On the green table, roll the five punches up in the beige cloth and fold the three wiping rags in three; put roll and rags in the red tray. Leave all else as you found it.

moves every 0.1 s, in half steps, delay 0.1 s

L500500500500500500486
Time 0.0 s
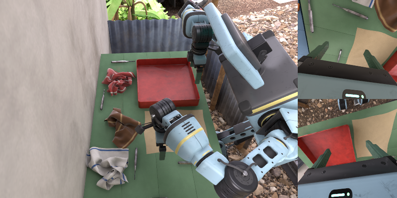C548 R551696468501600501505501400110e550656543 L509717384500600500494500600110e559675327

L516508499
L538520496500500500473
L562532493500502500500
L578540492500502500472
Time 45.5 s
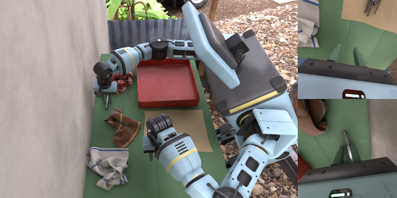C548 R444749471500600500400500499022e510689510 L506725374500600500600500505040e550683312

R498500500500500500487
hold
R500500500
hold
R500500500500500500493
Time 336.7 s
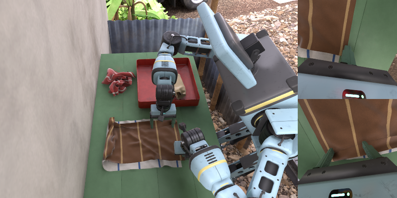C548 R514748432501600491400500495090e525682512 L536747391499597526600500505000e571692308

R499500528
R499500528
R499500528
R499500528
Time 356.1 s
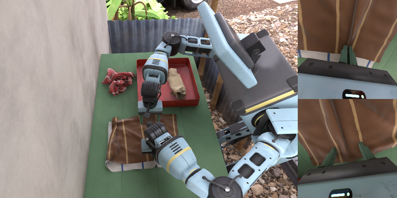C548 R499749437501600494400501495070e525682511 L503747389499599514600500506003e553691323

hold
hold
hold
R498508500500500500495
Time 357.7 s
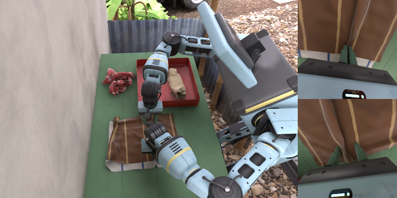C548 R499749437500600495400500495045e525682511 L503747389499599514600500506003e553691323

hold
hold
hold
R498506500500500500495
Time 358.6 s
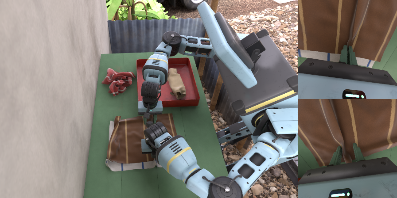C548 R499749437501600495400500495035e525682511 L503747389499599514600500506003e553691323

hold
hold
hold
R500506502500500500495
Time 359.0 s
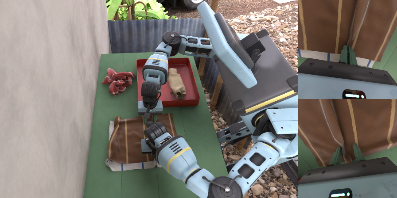C548 R499749437501600495400500495035e525682511 L503747389499599514600500506003e553691323

hold
hold
R498506500
R498506500500500502496
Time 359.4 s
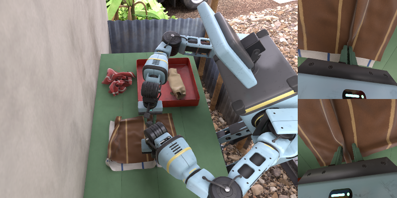C548 R499749437501600495400500495031e525682511 L503747389499599514600500506003e553691323

hold
hold
R500508500500500500495
hold
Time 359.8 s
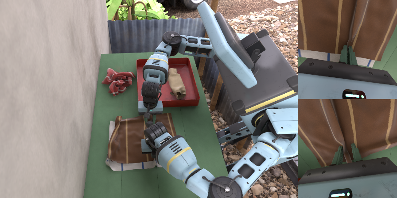C548 R499749437500600495400500495022e525682511 L503747389499599514600500506003e553691323

R498506502500500500495
hold
hold
R500506500500500500496
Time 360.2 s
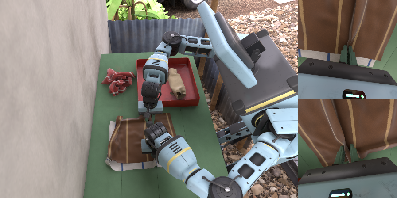C548 R499749437500600495400500495018e525682511 L503747389499599514600500506003e553691323

hold
hold
hold
R498506500500500500496
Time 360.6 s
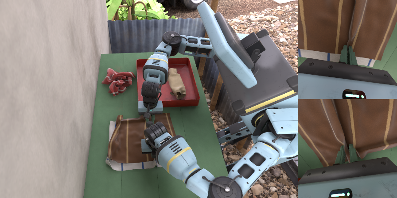C548 R499749437500600495400500495014e525682511 L503747389499599514600500506003e553691323

hold
R500508502500500500497
hold
R500508500
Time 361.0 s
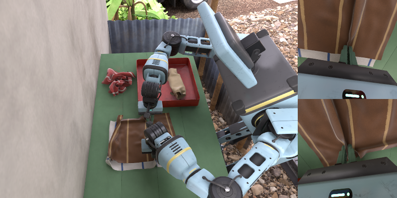C548 R499749437500600494400500495007e525682512 L503747389499599514600500506003e553691323

hold
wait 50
R500496502 L498490498
R500482502 L498474498
R500470502500500500495 L498460500502500500500
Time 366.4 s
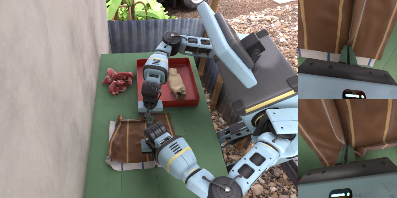C548 R499748437500600494400500495005e525681512 L503745389500599514600500506003e553690323

R500460502498500500500 L498452500
R498458500 L496450500e502472500
R498458500 L496450500502502500500
R498456502498500500500 L494450500
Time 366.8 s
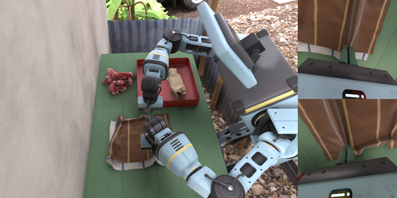C548 R499739437500600493400500495004e526677512 L502735389499599515600500506003e553685323

R494454502 L492452500502500500500
R492452502498500500500 L490450500504500500500
R492452500498500500500 L490448498504500500500
R490454500498500500500 L490448500504500500500
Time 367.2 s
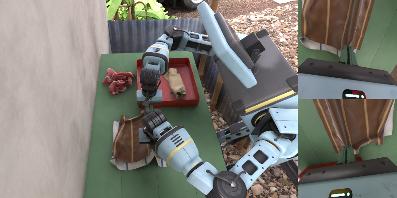C548 R497729437500600492400500495004e527673513 L501724389499598518600500505003e553681324

R490456500498498500500 L488454499504500500500
R490462500498500500500 L490462500e498480508
R492470500498500500500 L492468500502500500500e498480508
R496484500 L496482500
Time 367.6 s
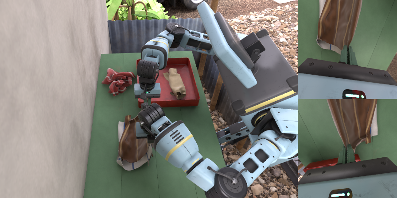C548 R495720437501599490400500495004e527670512 L498714389499598520600500505003e552677325

hold
R500500500
hold
hold
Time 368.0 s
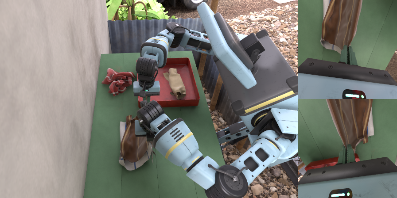C548 R495719437501599490400500494004e528670512 L498713389499598521600500506003e552677326

hold
hold
hold
hold
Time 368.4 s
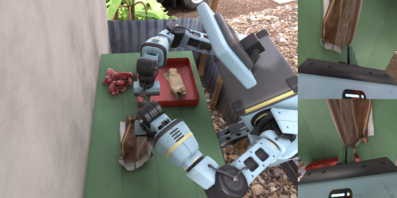C548 R495719437501599490400500494004e528670512 L498713389499598521600500506003e552677326

hold
hold
hold
hold
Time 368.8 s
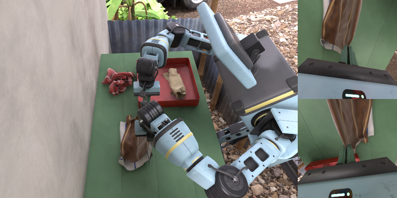C548 R495719437501599490400500494004e528670512 L498713389499598521600500506003e552677326

hold
hold
hold
hold
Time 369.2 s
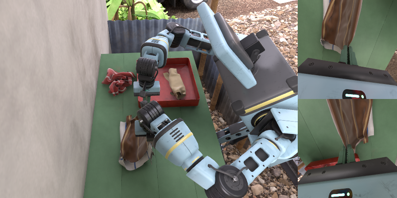C548 R495719437501599490400500494004e528670512 L498713389499598521600500506003e552677326

hold
hold
hold
hold
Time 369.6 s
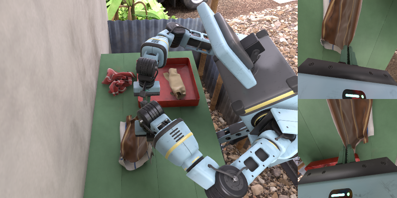C548 R495719437501599490400500494004e528670512 L498713389499598521600500506003e552677326

hold
hold
hold
hold
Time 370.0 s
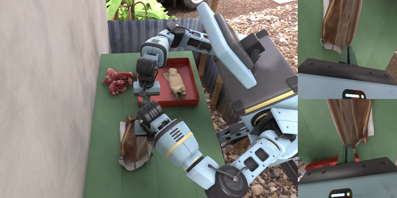C548 R495719437501599490400500494004e528670512 L498713389499598521600500506003e552677326

hold
hold
R500482502500500502500e504486502 L498482500500500502500
R500464502498500504500e506474500 L498464500502500504500
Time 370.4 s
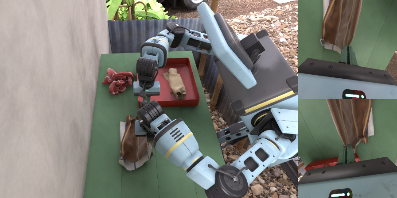C548 R495717437500599489400500494004e528669512 L498712389499598521600500506003e552676326

R500450502498500506500 L498450500502500506500
R500446502498500506500 L498444500502500506500
R498438504498500506500 L496438502502502506500
R498434504498500506500 L496436502502502506500
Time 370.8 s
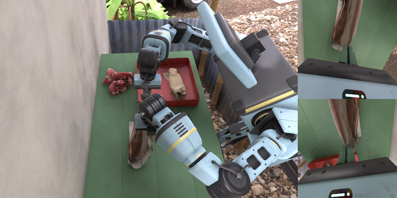C548 R495705437496599487400495495004e530663513 L497699389494597522600505505003e553672327

R498436506498500506500 L496436504502500506500
R500438506498500506500 L498436504502500506500
R504440510498500506500 L502440506502500506500e506466510
R505440514498500506500 L506440510502500508500
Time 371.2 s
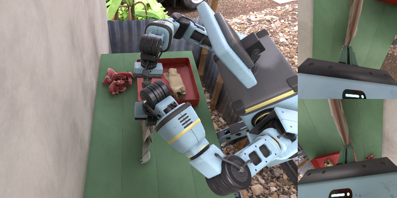C548 R494691438492599485401491495004e533656513 L497686390490597524599509505003e553665329

R511438519498500508500 L511438517502500508500
R515440525498500508500 L515438523502500506500
R519442527498500506500 L517442525502500506500
R519444527498500506500 L517444525502500506500
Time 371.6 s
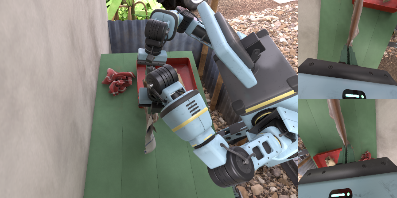C548 R497678443487598483401486495004e536651518 L500672395485596525599514505003e553659333

R517454523 L515454521502500506500
R513464519500500504500e517480515 L513462517e508476510
R506480510e512486511 L508480508
L502494502
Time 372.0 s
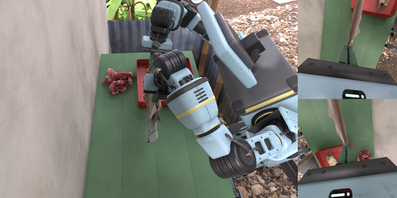C548 R500670447484597482402482495004e539647521 L503664399482595526598517505003e554654336

R498500500
hold
hold
L500500498
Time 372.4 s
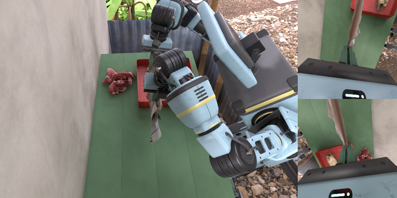C548 R500670447484597482402483495004e539647521 L503664399482595526598517505003e554654336

hold
hold
hold
hold
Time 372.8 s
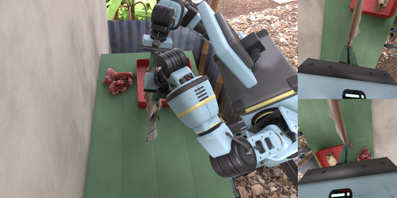C548 R500670447484597482402483495004e539647521 L503664399482595526598517505003e554654336

hold
hold
hold
hold
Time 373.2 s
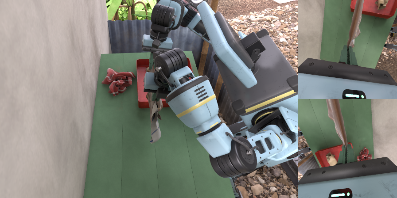C548 R500670447484597482402483495004e539647521 L503664399482595526598517505003e554654336

hold
hold
hold
hold
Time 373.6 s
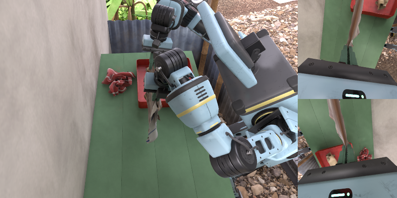C548 R500670447484597482402483495004e539647521 L503664399482595526598517505003e554654336

hold
hold
hold
hold
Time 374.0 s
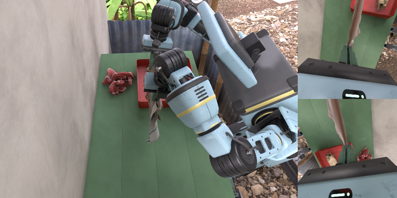C548 R500670447484597482402483495004e539647521 L503664399482595526598517505003e554654336

hold
hold
hold
hold
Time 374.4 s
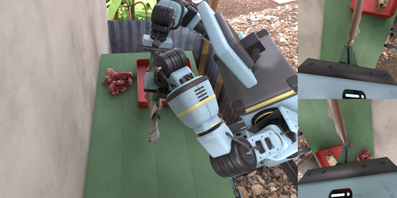C548 R500670447484597482402483495004e539647521 L503664399482595526598517505003e554654336

hold
hold
hold
hold
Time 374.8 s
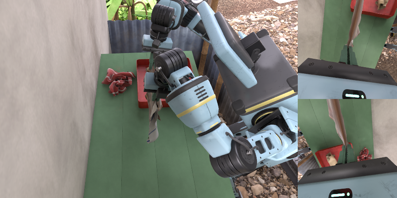C548 R500670447484597482402483495004e539647521 L503664399482595526598517505003e554654336

hold
hold
hold
hold
hold
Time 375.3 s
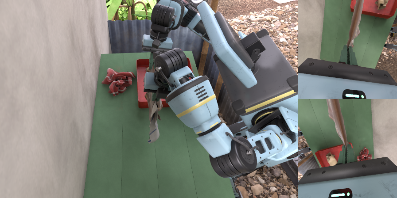C548 R500670447484597482402483495004e539647521 L503664399482595526598517505003e554654336

hold
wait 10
R501502516 L501502514
R502502532 L503502530502500502500
R502502546 L502502542
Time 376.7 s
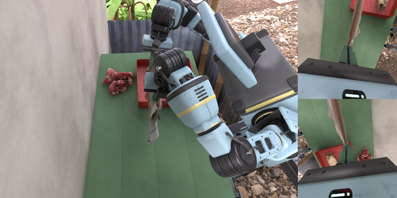C548 R500670449484597482402483495004e540647524 L503664401482595527598517506003e553654337

R502502552 L502502548
R501502556 L501502554502502500500
R503502562 L503502560
R503502568 L503502566502500500500e488488539
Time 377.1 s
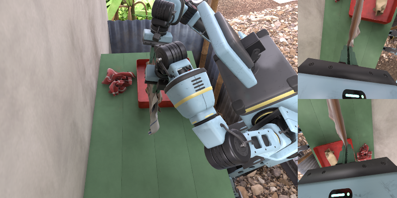C548 R501670460484597482402482495004e542649534 L503664412482594528598517505003e550652344

R503502572 L503502568e488486543
R502502574 L505502570502500500500e486488547
R502502576 L504502574e486490551
R504504578 L504502576502500500500e487490555
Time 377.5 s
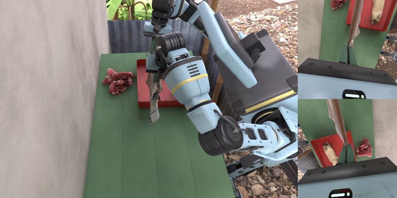C548 R501670474484597482402482495004e545652543 L504664426482594529598517505003e548650352

R504504580 L504502576e489492556
R504502578 L504502576504500500500e491492556
R506502578 L506502576
R506502576e534516546 L507504572
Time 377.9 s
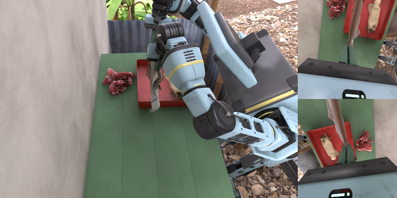C548 R502670493484597482402483495004e552657556 L505665445482593531598517505003e545648368

R506502574e534514542 L507504572502500500500
R509502570 L509504568
R507504566 L509504563502500502500
R509504561 L509504559
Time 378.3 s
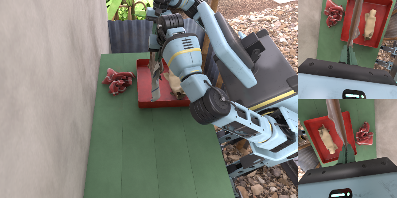C548 R504671508484597482402483495004e558661565 L507665461482593532598517506003e544647380

R511502555 L512504553
R512502549 L512504547502500500500e506494536
R514504543 L514506541
R520514537500498500500 L520514533500500498500
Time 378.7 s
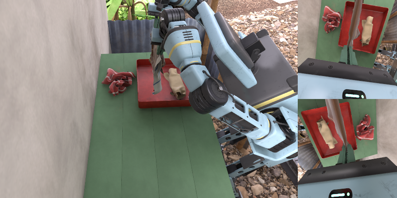C548 R507671520484597482402483495004e563664570 L509666472482593533598517506003e545646389

R526526533500498496500 L527526529500500496500
R535538530500500492500 L535538528500500492500
R539546526500500490500 L541546524500500490500
R537544524500500490500 L539544518500502490500
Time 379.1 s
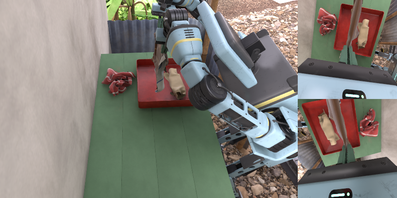C548 R513678527488598482401487494004e570670576 L516672479486593534599513506003e544649391

R531538520502500492500 L531538514500502492500
R518522511 L518522507
L506508500
R500502500 Le504494498
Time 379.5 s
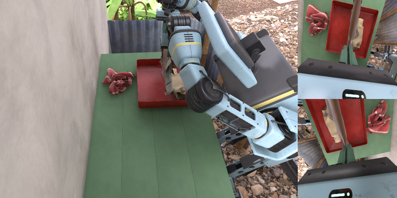C548 R519684530492598482401491494004e573673579 L521679482490593534599509505003e543651392

Re504496500
hold
R500498500500502500500
hold
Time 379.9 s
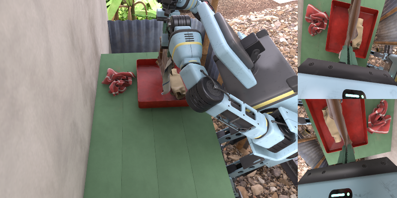C548 R519684530492598482401491494004e574673579 L521679482490593534599509505003e543650392

hold
hold
hold
hold
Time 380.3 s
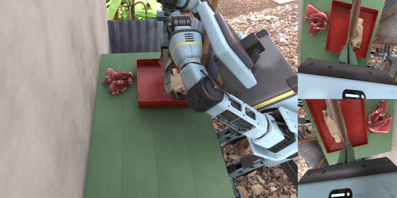C548 R519684530492598482401491495004e574673579 L521679482490593534599509505003e543650392

hold
hold
hold
hold
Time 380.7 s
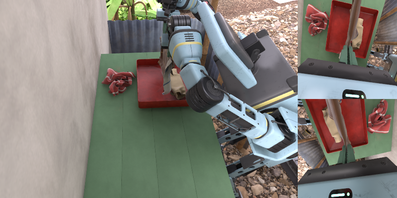C548 R519684530492598482401491495004e574673579 L521679482490593534599509505003e543650392

hold
hold
hold
hold
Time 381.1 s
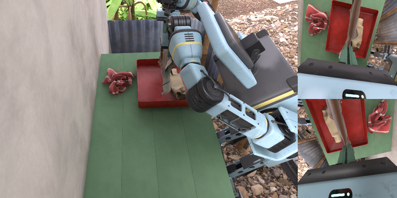C548 R519684530492598482401491495004e574673579 L521679482490593534599509505003e543650392

hold
hold
hold
hold
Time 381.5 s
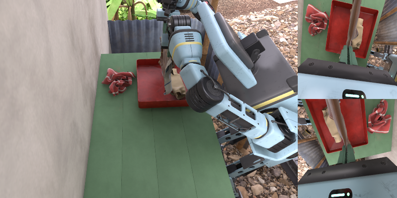C548 R519684530492598482401491495004e574673579 L521679482490593534599509505003e543650392

hold
hold
hold
hold
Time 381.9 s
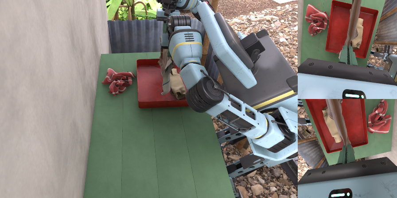C548 R519684530492598482401491495004e574673579 L521679482490593534599509505003e543650392

hold
hold
hold
hold
